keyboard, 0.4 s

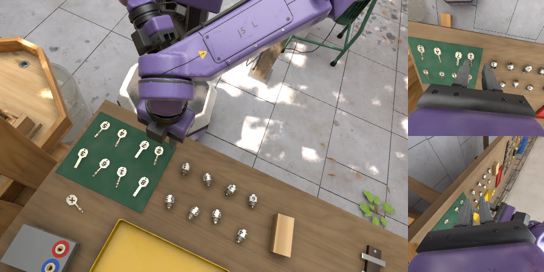R -4 461 347, 45 53 -72, 56 -79 -24, 19. L -9 499 217, 0 100 0, 91 0 -43, 31. Camera 589, 14 90 41, 99 -15 0

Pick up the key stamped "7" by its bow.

R> d30 f2 s11 k11 e5 l10 L> a41 f25 w4 e2
